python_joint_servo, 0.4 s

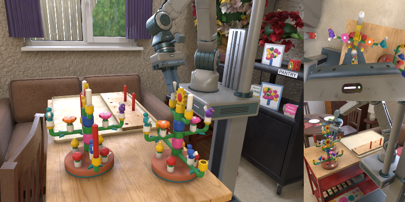R joints -44 21 -10 106 36 52 84, 409 366 280, -14 39 -91, 94 33 0, 15. Torso joints 590. Base. Camera 741 1062 493, -33 -89 -32, -94 33 4
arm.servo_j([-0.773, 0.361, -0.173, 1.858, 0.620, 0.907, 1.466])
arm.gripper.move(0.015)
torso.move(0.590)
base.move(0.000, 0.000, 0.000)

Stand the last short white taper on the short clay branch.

arm.servo_j([-0.768, 0.376, -0.167, 1.869, 0.633, 0.885, 1.448])
arm.gripper.move(0.000)
